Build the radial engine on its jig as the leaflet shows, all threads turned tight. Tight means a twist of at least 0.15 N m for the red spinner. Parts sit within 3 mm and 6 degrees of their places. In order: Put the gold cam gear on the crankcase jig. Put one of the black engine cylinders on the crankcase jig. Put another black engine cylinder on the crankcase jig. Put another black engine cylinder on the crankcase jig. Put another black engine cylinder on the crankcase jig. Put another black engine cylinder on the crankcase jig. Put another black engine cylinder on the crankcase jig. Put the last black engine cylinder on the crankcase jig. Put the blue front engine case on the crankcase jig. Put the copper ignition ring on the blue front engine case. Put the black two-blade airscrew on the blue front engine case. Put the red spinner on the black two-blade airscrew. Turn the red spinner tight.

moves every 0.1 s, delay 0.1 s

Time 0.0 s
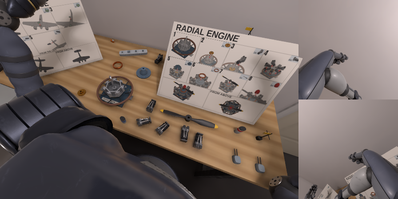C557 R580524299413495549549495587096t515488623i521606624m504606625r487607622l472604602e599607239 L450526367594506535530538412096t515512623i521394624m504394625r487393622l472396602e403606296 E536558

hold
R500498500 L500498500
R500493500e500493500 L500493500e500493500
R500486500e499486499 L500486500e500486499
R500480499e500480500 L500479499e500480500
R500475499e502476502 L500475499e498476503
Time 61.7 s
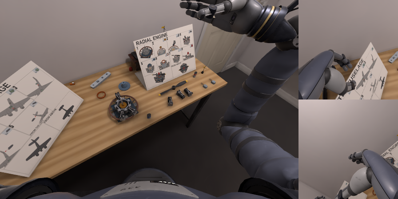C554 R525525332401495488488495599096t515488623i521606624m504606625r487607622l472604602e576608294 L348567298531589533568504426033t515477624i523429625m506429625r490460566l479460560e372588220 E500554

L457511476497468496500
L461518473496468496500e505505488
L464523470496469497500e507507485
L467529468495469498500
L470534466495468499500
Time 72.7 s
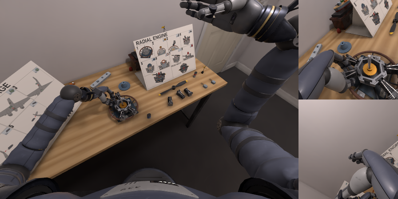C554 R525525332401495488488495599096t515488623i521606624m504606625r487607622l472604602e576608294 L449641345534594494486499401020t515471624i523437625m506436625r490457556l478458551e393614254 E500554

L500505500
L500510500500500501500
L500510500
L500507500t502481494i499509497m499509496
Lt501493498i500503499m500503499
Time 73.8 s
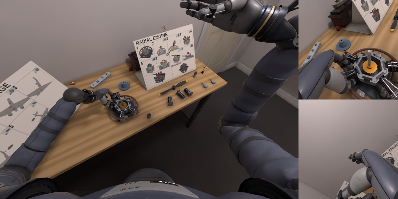C554 R525525332401495488488495599096t515488623i521606624m504606625r487607622l472604602e576608294 L449645345533594494486498401029t515475624i524432625m506432626r490457556l478458551e394615253 E500554

L500499500r500503504
L500493500r500502507l501502506
L500485500l501501503
L500480500r500500503l501502504
L500480500r500500502l501501503
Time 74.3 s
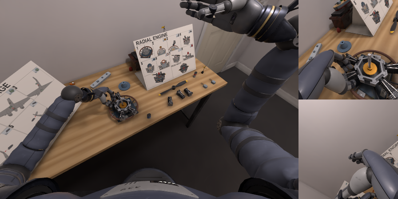C554 R525525332401495488488495599096t515488623i521606624m504606625r487607622l472604602e576608294 L449638345533594494486499401029t515476624i524432625m506432626r490459563l479461557e393614254 E500554

L500488500r500500502
Lt500499500r500500502
Lr500500502l500500501
Ll500500501
L500497500t500502500i500497500m500498500
L500483500
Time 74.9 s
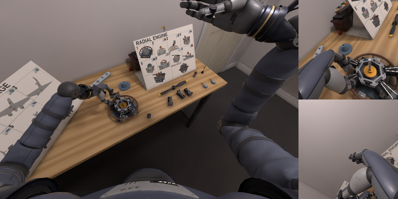C554 R525525332401495488488495599096t515488623i521606624m504606625r487607622l472604602e576608294 L449636345533594494486498401029t515475624i524431625m506431626r490459566l479461559e392613256 E500554

L500466500i500498500
L500453500
L500447500
L500453499
L500463499
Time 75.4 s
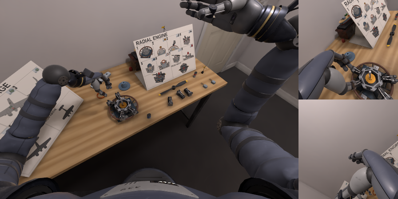C554 R525525332401495488488495599096t515488623i521606624m504606625r487607622l472604602e576608294 L448612345533594494486499401033t515477624i524429625m506430626r490459566l479461559e389606265 E500554

L500480500
hold
L500500500
hold
B501500500
B509500500
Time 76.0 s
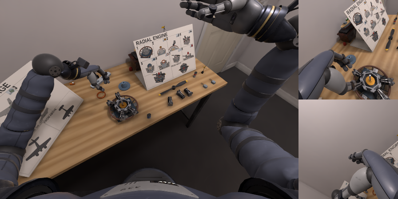C554 R525525332401495488488495599096t515488623i521606624m504606625r487607622l472604602e576608294 L448607345533594494486499401033t515477624i524429625m506430626r490459566l479461559e389604268 E500554

B524500500
B539500499
B548500499
B548500500
B541500500
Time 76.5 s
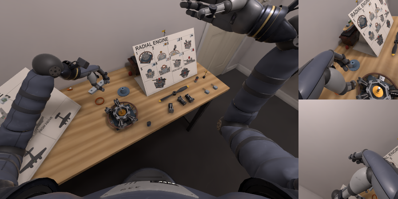C554 R525525332401495488489495599096t515488623i521606624m504606625r487607622l472604602e576608296 L448607345533594494486498401033t515477624i524429625m506430626r490459566l479461559e389604269 E500554

B528500500
hold
hold
hold
hold
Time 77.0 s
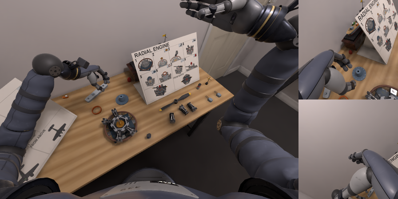C554 R525525332401495488488495599096t515488623i521606624m504606625r487607622l472604602e576608294 L448607345533594494486498401033t515477624i524429625m506430626r490459566l479461559e389604268 E500554

hold
hold
hold
hold
L515503497502507502500
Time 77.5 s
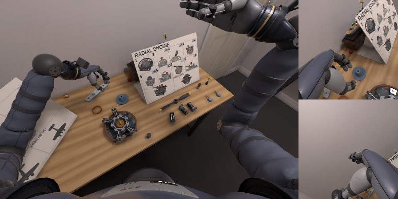C554 R525525332401495488488495599096t515488623i521606624m504606625r487607622l472604602e576608294 L448607345533594494486498401033t515477624i524429625m506430626r490459566l479461559e389604268 E500554

L532508496505515504500
L545512494507521505500
L553514492508525506500
L557515490508527507500
L557516490509527507500
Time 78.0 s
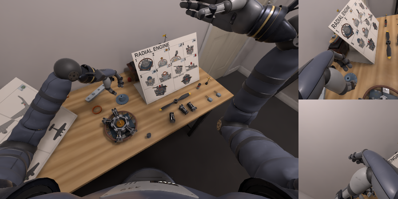C554 R525525332401495488488495599096t515488623i521606624m504606625r487607622l472604602e576608294 L469613342522597494452506412033t515477624i524429625m506430626r490459566l479461559e399608276 E500554

L556518491509527507500
L555520491508526506500
L554521490508526506500
L554523490508526506500
L553525491508525506500
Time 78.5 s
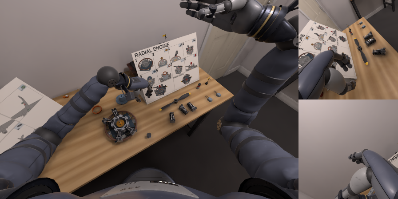C554 R525525332401495488489495599096t515488623i521606624m504606625r487607622l472604602e576608294 L499624337508600502415508448033t515477624i524429625m506430626r490459566l479461559e416611286 E500554

L552526491508525506500
L550526491508524506500
L547527491507522505500
L535526493506517503500
L522522496504511502500
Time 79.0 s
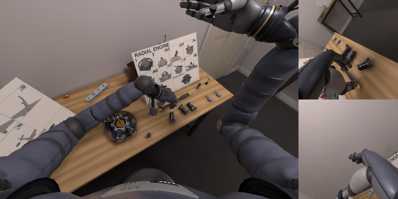C554 R525525332401495488489495599096t515488623i521606624m504606625r487607622l472604602e576608294 L526639333500599515400501491033t515477624i524429625m506430626r490459566l479461559e434611293 E500554

L509513498
L502504499500501500500
hold
hold
L501507495
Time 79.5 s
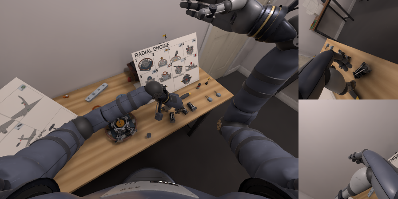C554 R525525332401495488488495599096t515488623i521606624m504606625r487607622l472604602e576608294 L530643332499598517400499498033t515477624i524429625m506430626r490459566l479461559e437611293 E500554

L503514490500500499500
L503517490
L502516493
L501514496
L500512499
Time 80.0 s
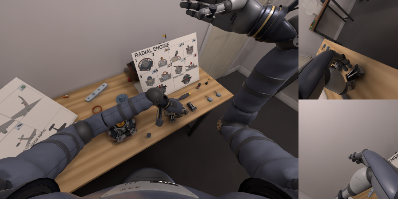C554 R525525332401495488488495599096t515488623i521606624m504606625r487607622l472604602e576608294 L532651328500598517400500498033t515477624i524429625m506430626r490459566l479461559e436614289 E500554

L500507500
hold
hold
Lt500495500i500504500m500505500
Li500505500m500506500
Lt500495500i500505500m500506500
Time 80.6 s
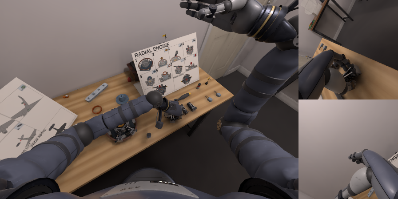C554 R525525332401495488488495599096t515488623i521606624m504606625r487607622l472604602e576608294 L532653328500598517400500498029t515475624i524431625m506432626r490459566l479461559e436615289 E500554

Lt500496500i500505500m500505499
Lt501500500i500503500m500502499
Lt502485496i499507498m500508497r500500499l500500499
Lt503469488i498513495m499514493r500500497l501500497
Lt505459481i497518493m499519491
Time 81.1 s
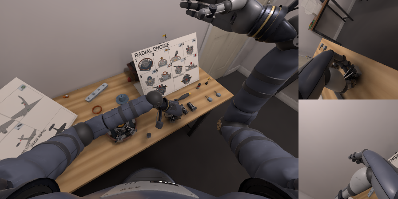C554 R525525332401495488488495599096t515488623i521606624m504606625r487607622l472604602e576608294 L532653328500598517400500498022t515472624i524436625m506436625r490459565l479461559e436615289 E500554

L500499500m499519491r500500497
L500496500i498519493m499520491r500500497l501500497
L500492500t504462482
L500486500t504464483i498518493m499519491r500500497
L500480500t503466485i498516494m500518492r500499497l500500498
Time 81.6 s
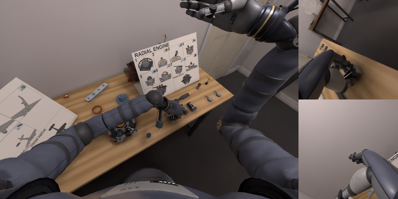C554 R525525332401495488488495599096t515488623i521606624m504606625r487607622l472604602e576608294 L532651328500598517400500498020t515471624i524436625m505436625r490460561l480461555e436614290 E500554

L500478500t503469487i498515495m500516493
L500480500t502471489i498514496m499515494r500499497l500499498
L500488500t502473490i498513496m499514494
Lt502475491i498512496r500499498
Lt501477492i498511496m499513495l500499499
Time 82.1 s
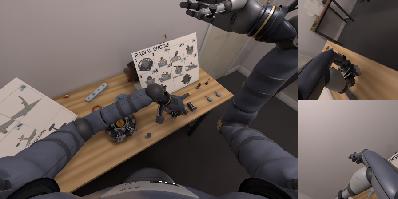C554 R525525332401495488488495599096t515488623i521606624m504606625r487607622l472604602e576608294 L532642328500598517400500498020t515471624i524436625m506436626r490459557l479460552e436612292 E500554

Lt501478492m499512495
L498499498t501477492r499499499
L488497489500504500500t502474491i499512496m500514494l500499500
L475494478500508500500t503470488i498514495m499516493
L463491469500511500500t503469488i498515495
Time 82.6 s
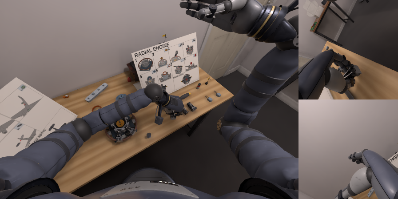C554 R525525332401495488488495599096t515488623i521606624m504606625r487607622l472604602e576608294 L528641325501598517400500502020t515471624i524436625m507436625r490457556l478459551e430612290 E500554

L456489463500514500500i498514495
L453489461501515500500
L452489462500515500500
L450490467500517500500
L446491473500518500500e451482478
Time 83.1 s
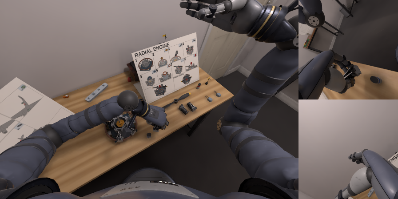C554 R525525332401495488488495599096t515488623i521606624m504606625r487607622l472604602e576608294 L504635305506598518404501528020t515471624i523436625m506436625r490457556l478459551e404608281 E500554

L442493482500519500500t502471488m500515493
L440494491500519500500
L439497501500519501500
L440500510500520501500
L443502515500519500500
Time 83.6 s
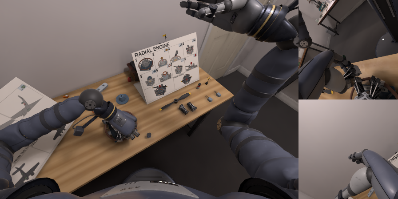C554 R525525332401495488488495599096t515488623i521606624m504606625r487607622l472604602e576608294 L472632299512598517420500560020t515471624i524436625m506436625r490457556l478459551e381592269 E500554

L449505515500516500500
L466511511500511500500
L482516506500506500500
L493511502
hold
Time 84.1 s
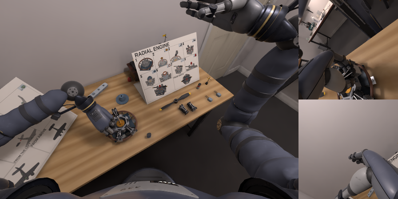C554 R525525332401495488488495599096t515488623i521606624m504606625r487607622l472604602e576608294 L453637304517598514435500576020t515471624i524436625m506436625r490457556l478459551e376588265 E500554

L500500500500500501500
hold
hold
L500501502498499502500
L499502503497499504500
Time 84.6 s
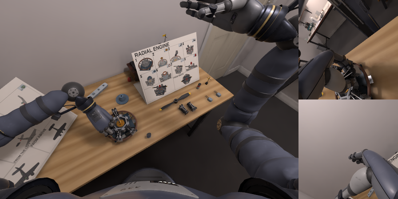C554 R525525332401495488488495599096t515488623i521606624m504606625r487607622l472604602e576608294 L453637304515598513435500576020t515471624i524436625m506436625r490457556l478459551e377589266 E500554

L500504502
L500506500499500501500
L500506500
L500505500
L500504500
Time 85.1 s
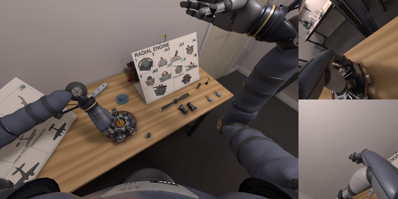C554 R525525332401495488488495599096t515488623i521606624m504606625r487607622l472604602e576608294 L453640305512599511434500575020t514471624i524436625m506436625r490457556l478459551e378590267 E500554

Lt504470488m499516493
hold
hold
L500504500
L500509500
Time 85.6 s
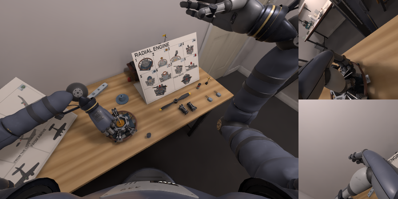C554 R525525332401495488488495599096t515488623i521606624m504606625r487607622l472604602e576608294 L453641305512599511434500575020t514471624i524436625m506436625r490457556l478459551e378590267 E500554

L499509500
L499507500t502477492i499510497m499512495
Lt501492498i500504499m500504499
Lt500501500i500499500m500499500
L500500500t500502500i500498500m500498500
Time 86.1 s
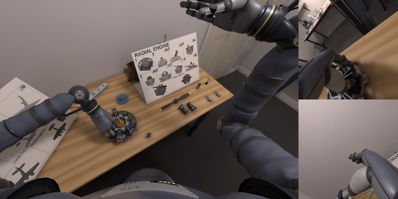C554 R525525332401495488488495599096t515488623i521606624m504606625r487607622l472604602e576608294 L453644305512599511434500575022t514472624i524435625m506435626r490457556l478459551e379591266 E500554

Lt500503500i500497500m500497500
Li500497500
Lm500498500
Lt501501500i500499500r500501502l500501501
L500499500
L500493500r500502506l501502505
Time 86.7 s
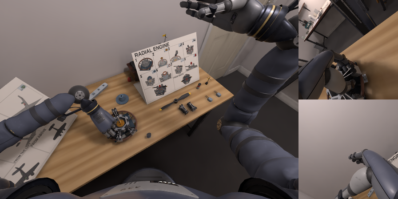C554 R525525332401495488488495599096t515488623i521606624m504606625r487607622l472604602e576608294 L453645305512599511434500575029t514475624i524432625m506431626r490458557l478459552e379591266 E500554

L500485500r500501504l501501504
L500481500
L500481500r500500502l500500502
L500488500
Lr500500502l500500502
